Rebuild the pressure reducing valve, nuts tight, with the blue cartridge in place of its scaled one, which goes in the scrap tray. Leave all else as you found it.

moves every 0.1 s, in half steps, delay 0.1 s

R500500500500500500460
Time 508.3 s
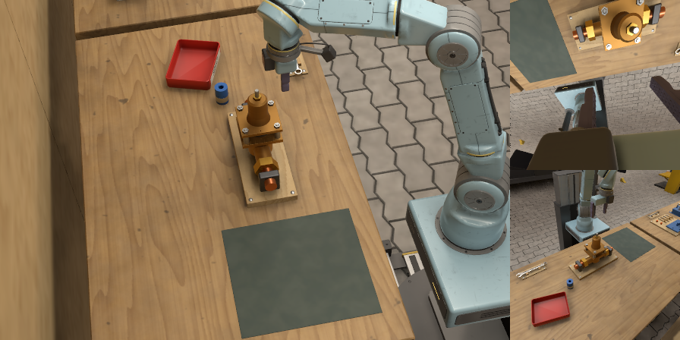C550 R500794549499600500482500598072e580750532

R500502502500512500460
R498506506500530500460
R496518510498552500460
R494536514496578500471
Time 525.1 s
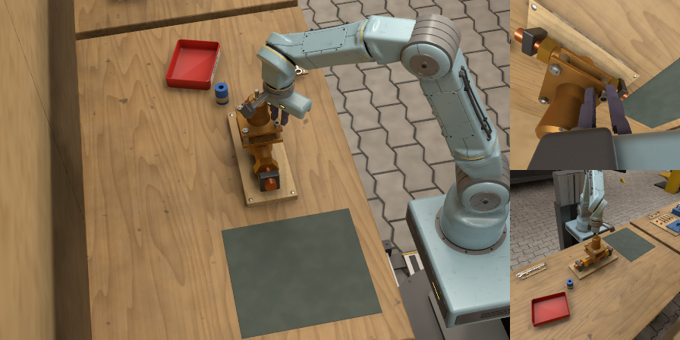C550 R495832562493600505582509443015e570753531

R500500496
hold
R500500500
R500500502500500500503
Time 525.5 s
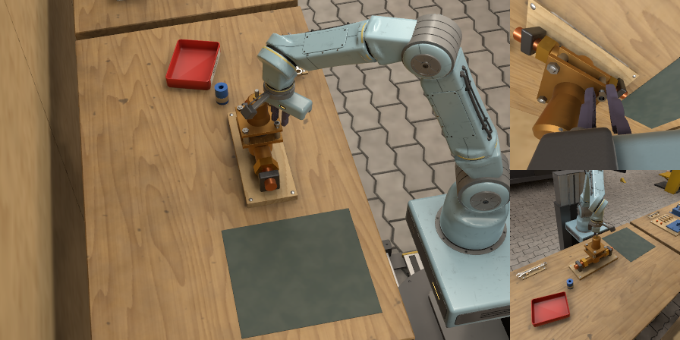C550 R495832562493600505582509443015e570753531

R498500502
R496500500500504498500
R492500492496522494500
R490500486492542492500
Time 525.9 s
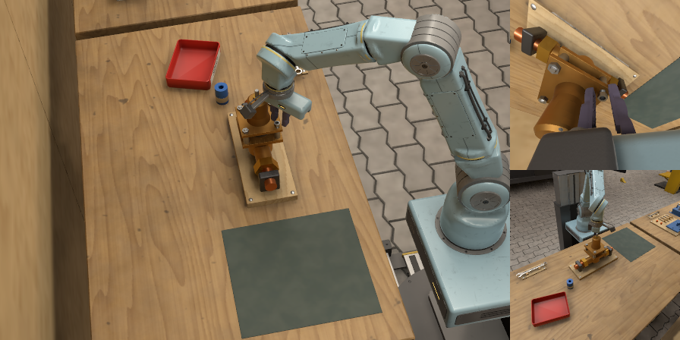C550 R495832562493600505581508442018e569753531

R494500492492558496500e486506500
R502500500496566500500e496502498
R506500502498566500500
R504500498500562500490
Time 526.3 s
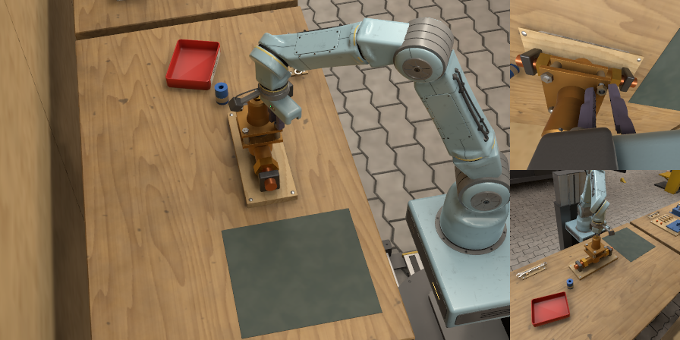C550 R494832560498600502546502411018e566755529

R504500498500540502500
R502500496500506502500
R500500496500458500500
R496500496502416498500
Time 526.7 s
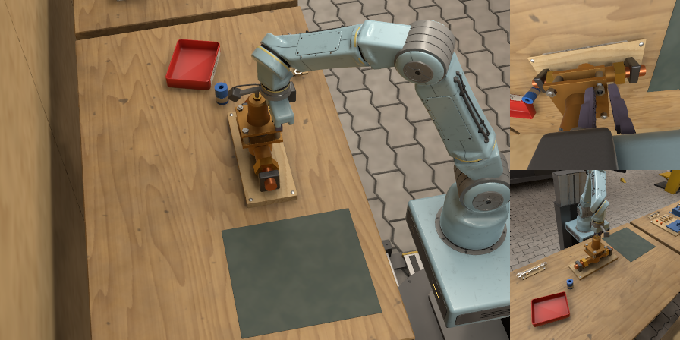C550 R495832560497600502530503405018e567754529

R496500496502400498500
R496500494500396498500
R498500496502398498500
R500500496504400498500
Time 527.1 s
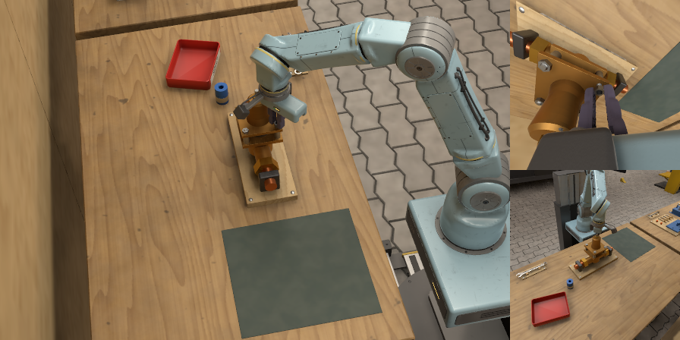C550 R494832559497600501587503451012e568754532

R500500496512398496490
R500500496520398498500
R502500496518400500500
R502498496512400500500
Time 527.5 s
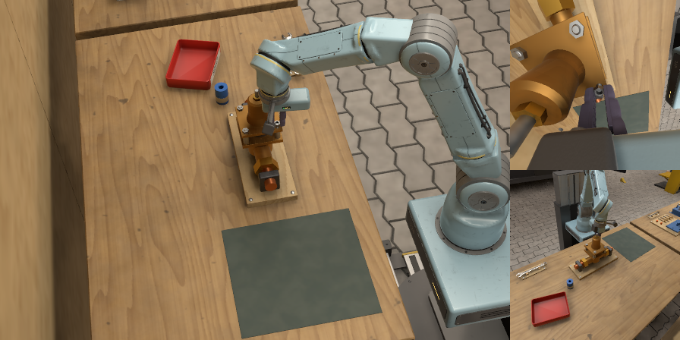C550 R494832558495599510596502526012e570753532

R504498496506402500500
R504498498502406500500
R504498498502408498500
R504498500502408498500
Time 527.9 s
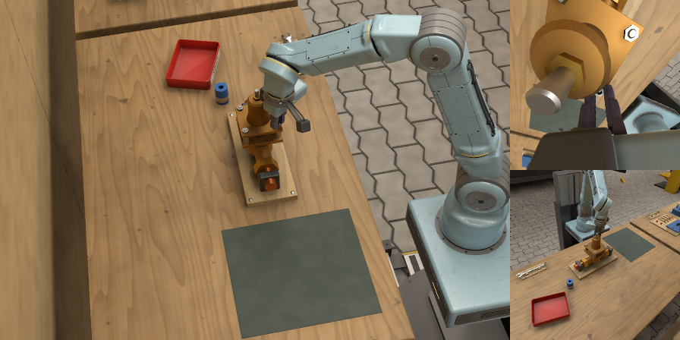C550 R494832557488599507553500585012e574752535

R504498500502432500500
R502498500502470500500
hold
hold
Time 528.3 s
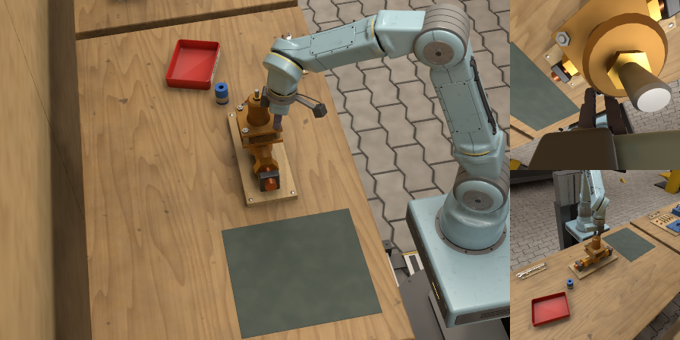C550 R495832557487599503516499599012e575752536

hold
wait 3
R500498498500500500510
R500498496500506500507
R496498496500538500500
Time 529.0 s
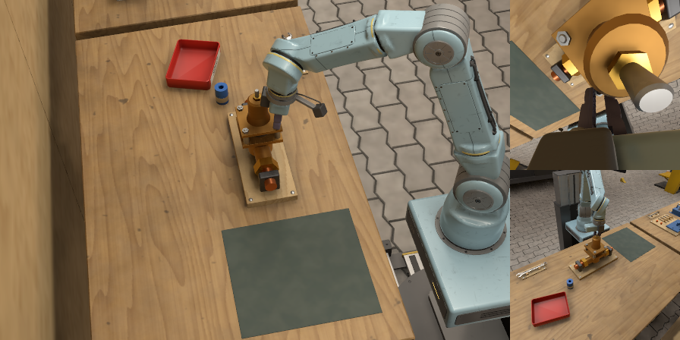C550 R495832557487599503517499598015e575752536

R494500500500572500500
R494500502500590500500e488504492
R494500504500592502500
R494500506498594502500
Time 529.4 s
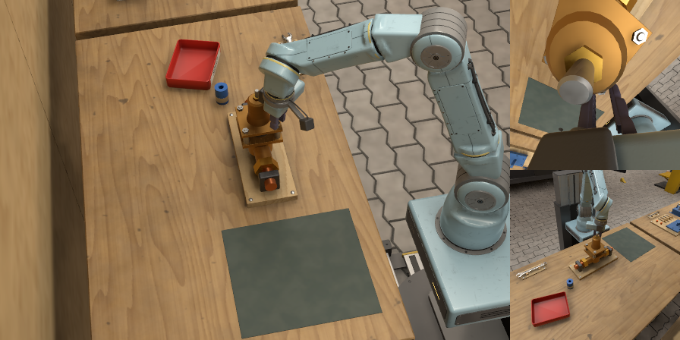C550 R494831557490599510572500570019e573752534

R496500506494600500500
R498500508488602498500
R498502508480602500500
R500502508482604502500
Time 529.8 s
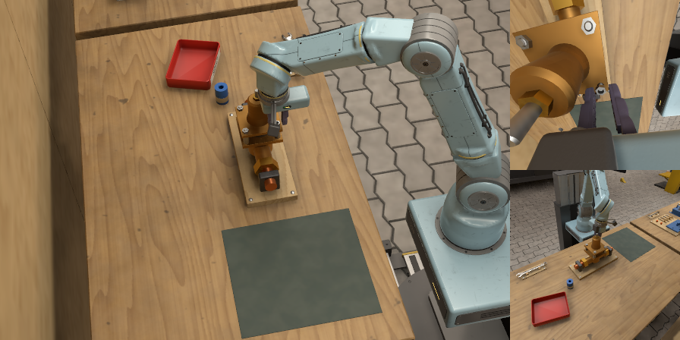C550 R493832558497600505600503500019e568754533

R502500508490602502500
R502500506496602502500
R504500506498602502500
R506500506498602502500
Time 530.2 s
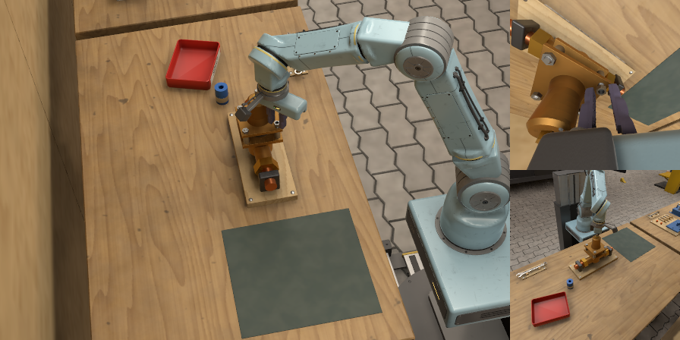C550 R494832560498600502571503429019e566755530

R508500504498604502500
R508500502498604500500
R506500500498602498500e498500490
R504500498498578498490
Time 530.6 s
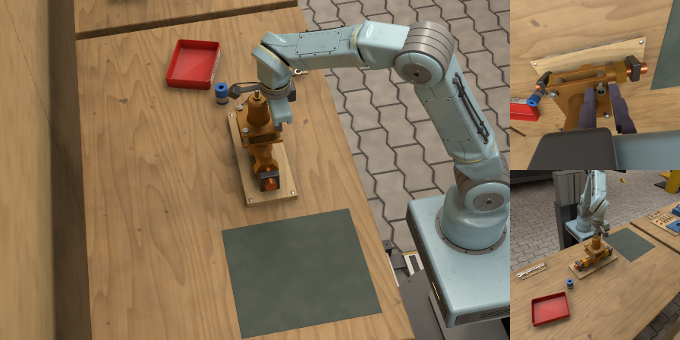C550 R495832560499600501500501400019e566755527

R504500496500538500500
R500500496500486500500
R498500498502436502500
R496500498502406502500
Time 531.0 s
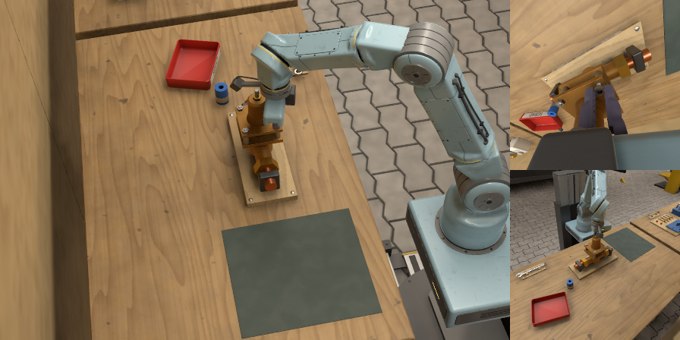C550 R495832560498600501505501400012e566755528

R496498498502398500500
R496498498502396498490
R498498496502398498500
R498498496502400498500
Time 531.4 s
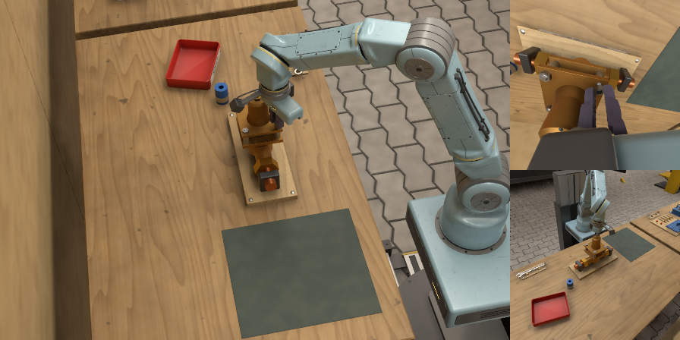C550 R494832559497600501574503433012e567754531

R498498496502400498500
R500498496508400498500
R500496496516400496500
R502496496518400498500
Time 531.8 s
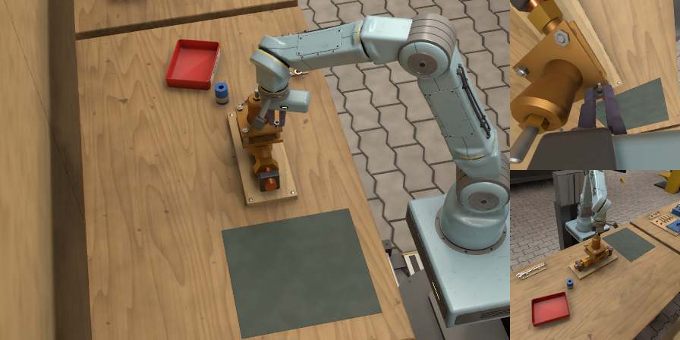C550 R494831558497600504600503493012e568754532

R502498496516398500500
R502498494510400502500
R502500494504402500500
R502500498502424500500
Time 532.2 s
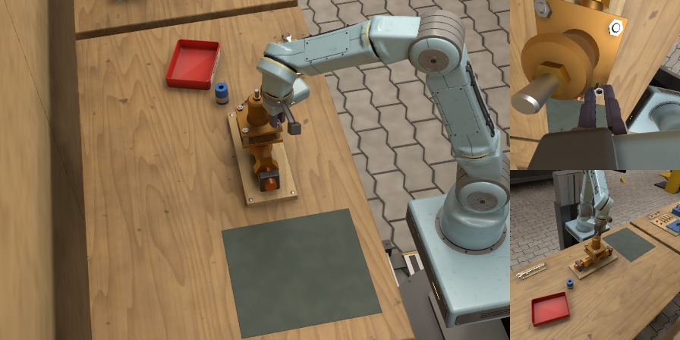C550 R494831557490599510571500571012e573752533

R502500500500460500500
hold
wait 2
R500500500
hold
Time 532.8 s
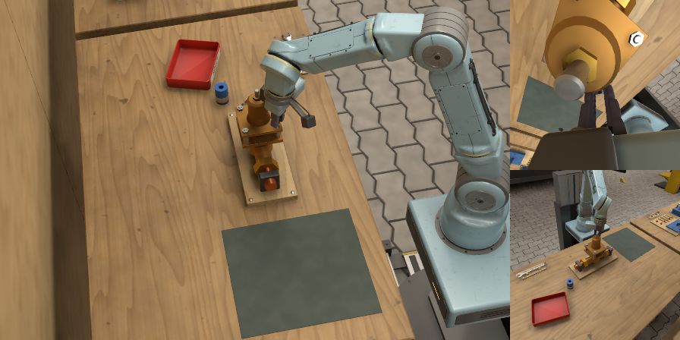C550 R494831557488599508557500582012e574752534

R500502500
hold
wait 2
R504490488
R510484474
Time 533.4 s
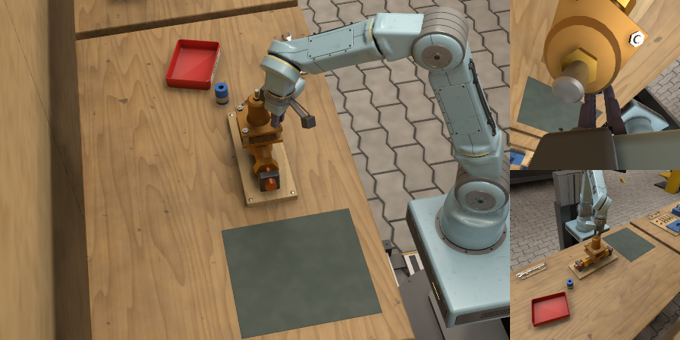C550 R495831557488599508557500582012e575751533

R522500452
R532528432
R536548418
R538558414
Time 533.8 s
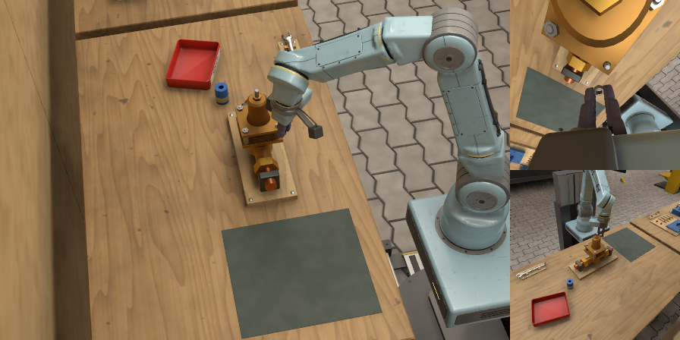C550 R500833545488599508557500582012e580749529

R538562414
R538564416
R536566418
R536570420
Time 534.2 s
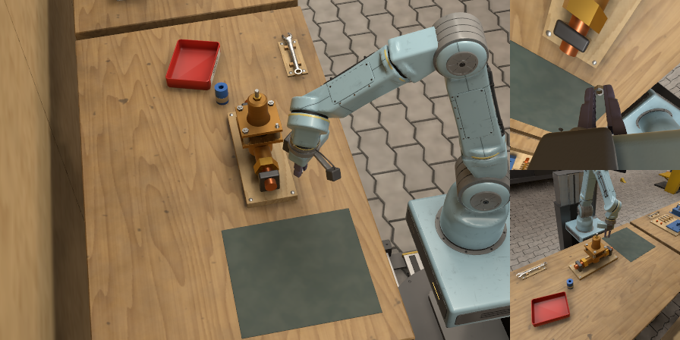C550 R509847526488599508557500582012e580749524

R532572430
R526572444
R516558466e462514488
R508542484e468512496
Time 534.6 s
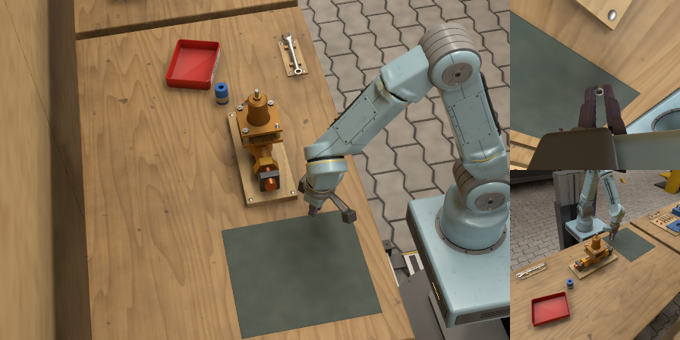C550 R515863512488599508557500582012e573752520

R502528496500500500500
R500518500
hold
R500508500
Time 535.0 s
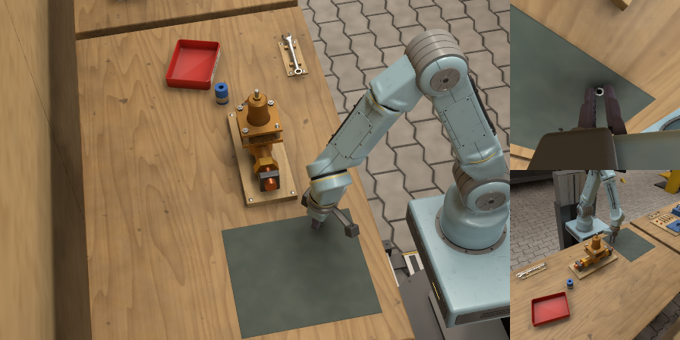C550 R516868511488599508557501582012e570753519

hold
hold
R500504500
R500502500500500498510
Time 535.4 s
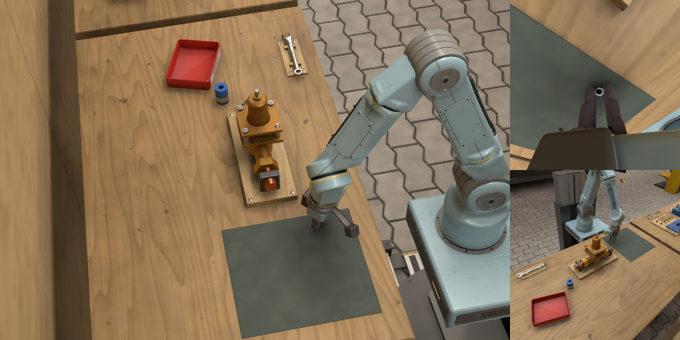C550 R516868511488599508557500582012e570753519

R500502500500500500509
R500500502500500500500
hold
hold
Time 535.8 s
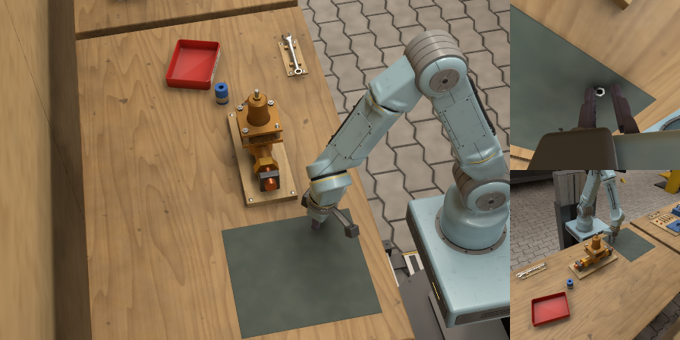C550 R516868511489599508557500582021e570753519

hold
R498498498
R496494496
R498474496
R500450500
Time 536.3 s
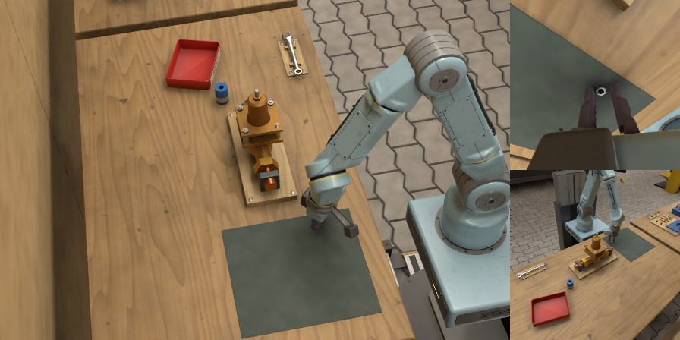C550 R515867511489599508557500582021e570753519

R498418506
R492396516500500500497
R482394540496500498500
R474406566494500498500
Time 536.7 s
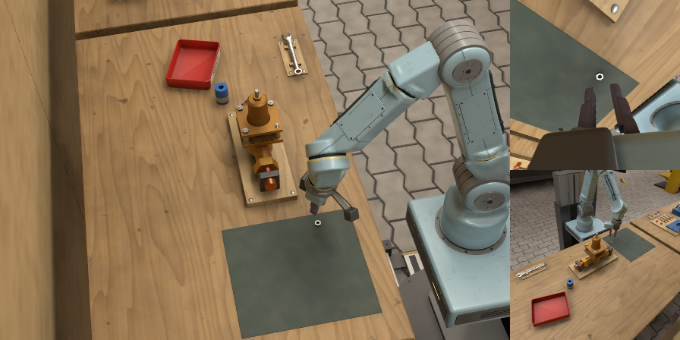C550 R514848513489599508557500582018e585748523

R464424588494498498500
R461436598494498498500
R457442602494500496500
R459442600494500496500
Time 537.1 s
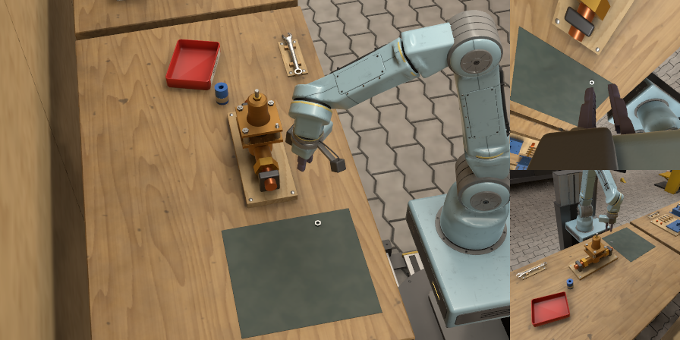C550 R507833530490599504556503582018e586748526

R459444600492500498500
R459442602492500498500
R457442602494500498500
R459446600494500498500
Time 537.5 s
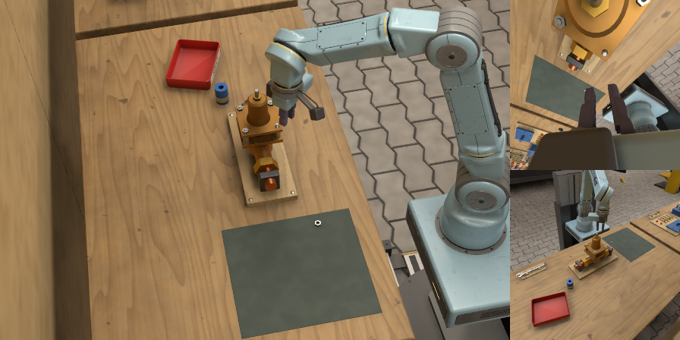C550 R498819552493600498557506582018e579750533

R464464594494500498500
R468488582496500498500
R476536554498500498500
R486574530
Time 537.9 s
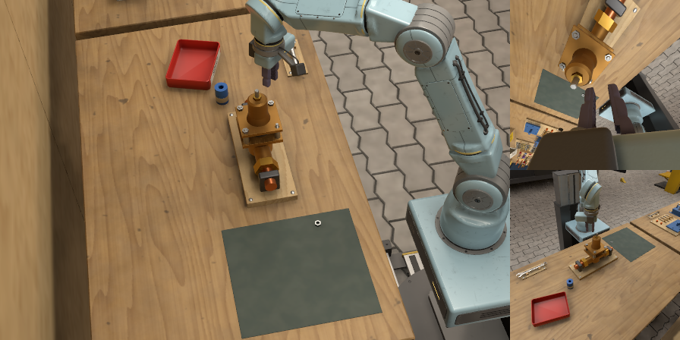C550 R489812574495600494557508582018e565757543

R494584514498500500500
R500572504
R502546500
R500524498
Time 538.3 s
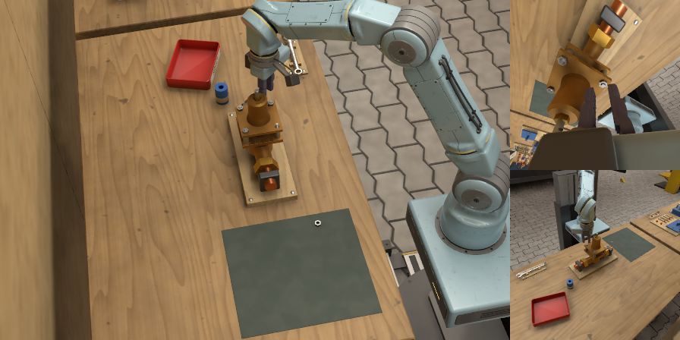C550 R488829576495600492557509582018e562759546

R500510498
R500506500
R500502500
hold
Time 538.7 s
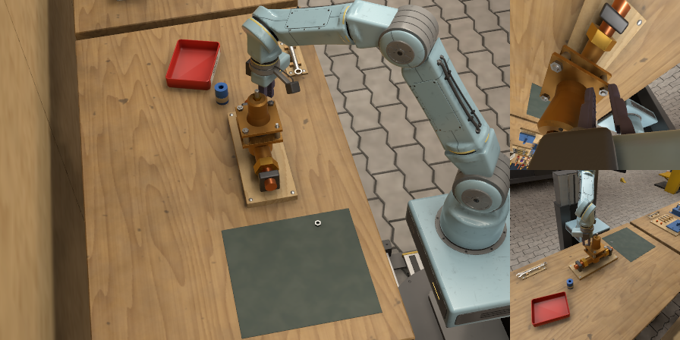C550 R488831576495600493557509582018e562759546

hold
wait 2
R510508494506514496500
R518514490510530492500
R512512492508534492500e502498490
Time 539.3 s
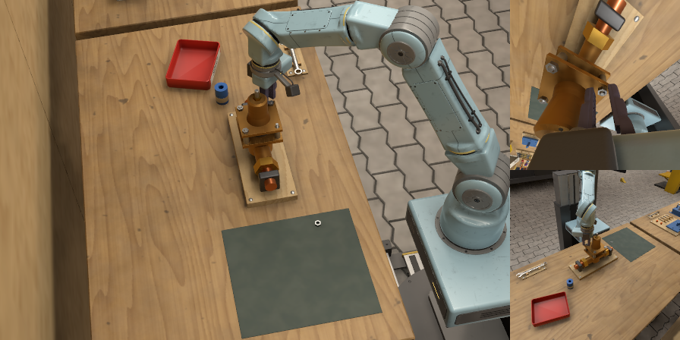C550 R490832575497600497565504576018e562758543

R504508500502532496491e498502500
R500504504500520498500
R502500502500500500500
R502500500500460502500
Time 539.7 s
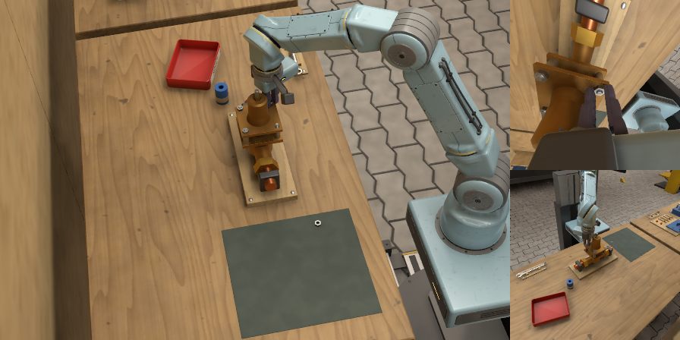C550 R491834575499600498575502566013e562759543

R504500498500422502500
R504500498500404502500
R504500500500402502490
R504500500502400504500
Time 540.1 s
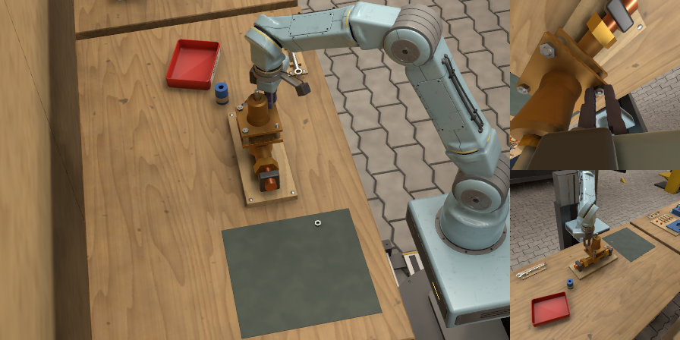C550 R492834575499600498519503598012e564758546

R504500500502408504510
R504500498500444502506
R502500496500486500500
R498500496500530500500
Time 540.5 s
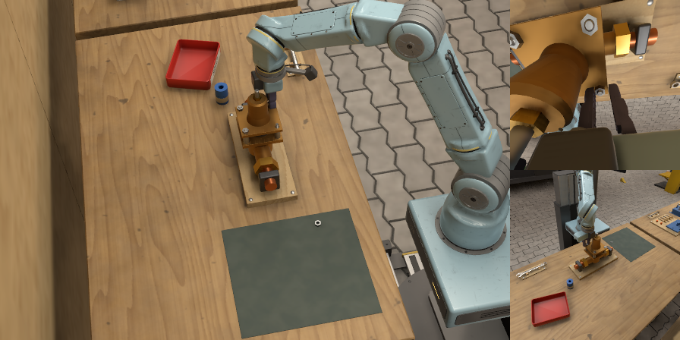C550 R493834575499600498477502597018e566758548

R494498498500560500500
R494498498500572498500
R494500500498576498497
R492500500492576500500
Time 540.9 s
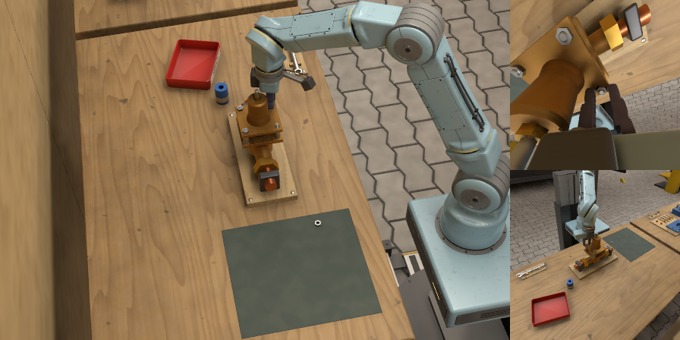C550 R492833574498600498527502596016e564758545

R490500498488570504500
R484500504492542504500
R478500512496514500500
R484502514498502500500
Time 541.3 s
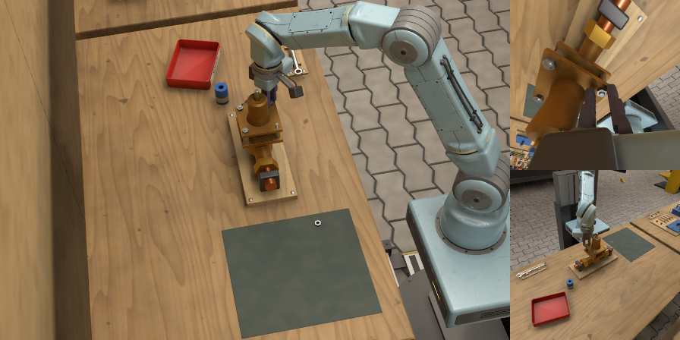C550 R489833576495600493557508582016e561760546

R498502508
R518500498
R526500490
R532500484
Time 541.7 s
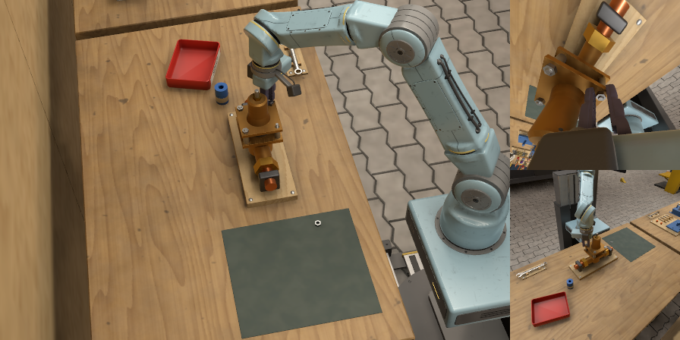C550 R490833575495600493557509582015e563759545

R532500482
R518500486
R498500490
R482500500
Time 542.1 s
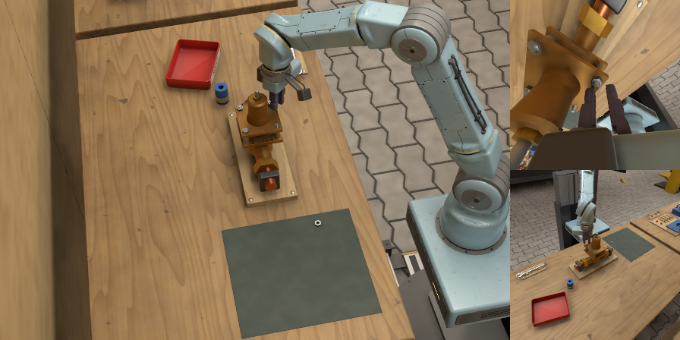C550 R494833572495600493557509582015e566757543

R474500512
R470500520
R470500518
R484500514
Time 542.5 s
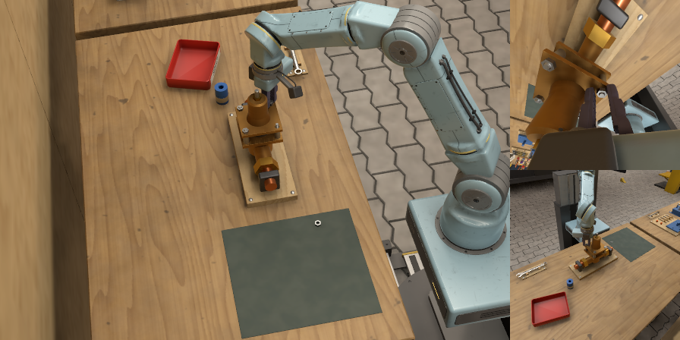C550 R489833576496600493557508582016e563759545

R498500510
R516500500
R528500488
R532500482
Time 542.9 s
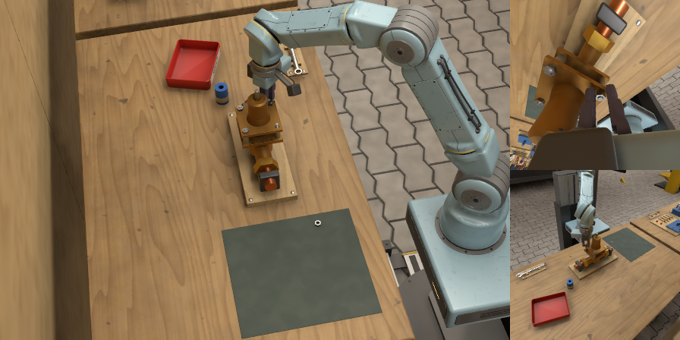C550 R490833575495600493557509582015e563759545

R532498484
R516500486
R500500488
R482500498
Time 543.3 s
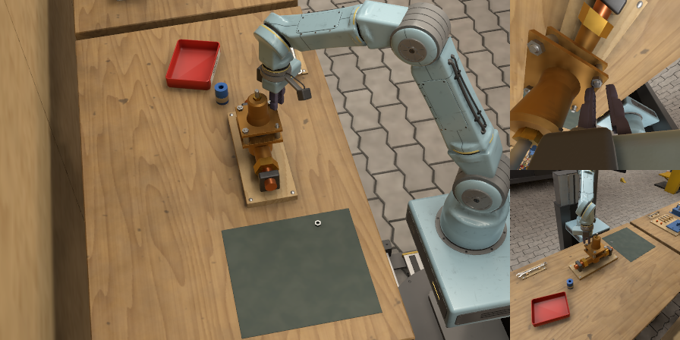C550 R494833573495600493557509582015e567756544

R474498514
R468500522
R468502518
R482500514
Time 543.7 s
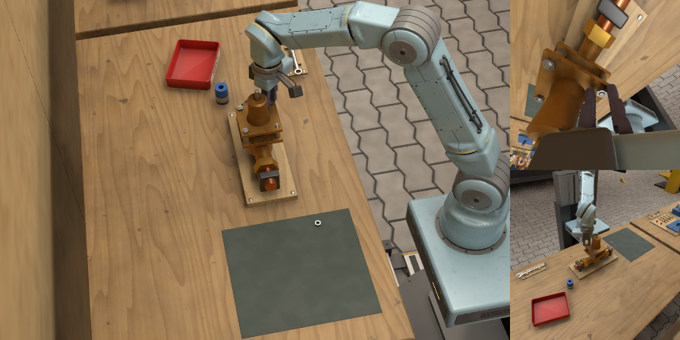C550 R488833576495600493557508582016e561760546

R500500508
R518500500
R528500490
R532498482
